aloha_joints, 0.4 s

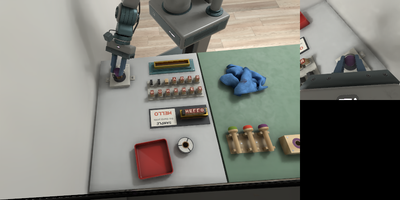R joints -43 27 -19 127 136 16 43, 531 254 64, 53 34 -78, 55 -84 0, 30. Torso joints 452. Base. Camera 600 735 660, -18 -43 -89, -87 49 -6
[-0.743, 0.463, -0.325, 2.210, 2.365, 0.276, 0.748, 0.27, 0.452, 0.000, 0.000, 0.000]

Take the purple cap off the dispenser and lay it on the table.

[-0.682, 0.404, -0.254, 2.202, 2.283, 0.211, 0.809, 0.13, 0.452, 0.000, 0.000, 0.000]
